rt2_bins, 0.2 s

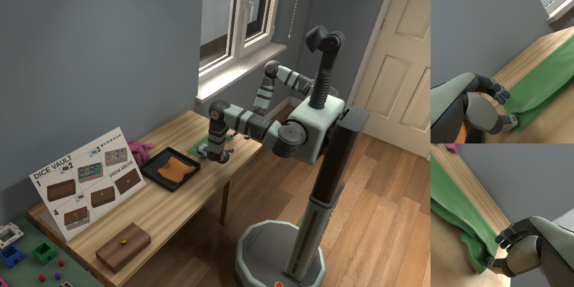R 506 -113 32, 40 2 -92, 91 7 40, 26, tips 13 20 105, 17 58 105, 3 59 106, -10 60 102. L 512 124 29, 38 -28 -88, -91 7 -42, 26, tips 13 -20 104, 20 -59 105, 5 -59 105, -8 -34 55. Base. Camera -263 1276 1194, 41 -67 -62, -82 -57 8

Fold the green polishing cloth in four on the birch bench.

0 120 128 132 126 134 130 172 128 128 128 128 128 128 128 128 128 128 128 128 122 129 131 132 135 128 172 128 128 128 128 128 128 128 128 128 128 128 128 128 128 128
